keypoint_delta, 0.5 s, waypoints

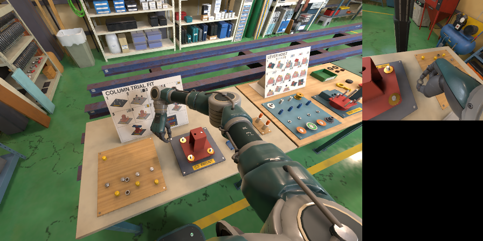R -66 586 384, 31 94 -14, -41 -1 -91, 6, tips 16 32 124, 16 61 125, 6 45 63, -10 43 57, -22 42 51. Base. Head -20 49. Camera 1556, 0 76 65, 100 0 0

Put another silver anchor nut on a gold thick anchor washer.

R559511511498499526517500534t500503499i500497499m500500503r500499502l501499502 B500500500
